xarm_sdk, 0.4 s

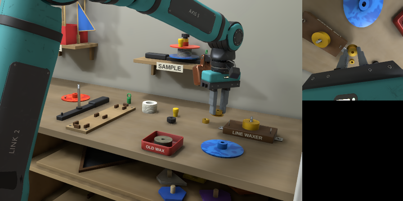R 769 -8 76, 0 1 -100, -95 32 0, 27. Camera -42 -544 370, 67 69 -28, 72 -69 4
arm.set_servo_cartesian([769.4, -8.2, 75.9, -180.0, 0.3, -108.7])
arm.set_gripper_position(206)

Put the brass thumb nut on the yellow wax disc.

arm.set_servo_cartesian([824.2, -63.7, 89.7, -180.2, 0.0, -70.0])
arm.set_gripper_position(4)
